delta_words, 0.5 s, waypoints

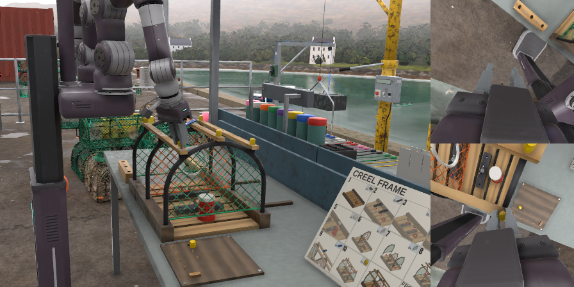R -99 273 1299, 21 94 27, 78 0 -62, 17. L -615 122 1988, 0 100 1, 64 0 -77, 40. Base. Camera 591, 0 21 98, 100 -2 0

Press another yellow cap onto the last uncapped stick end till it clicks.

R left 3 down 2 away 3 tipaway 0 close 17 L right 1
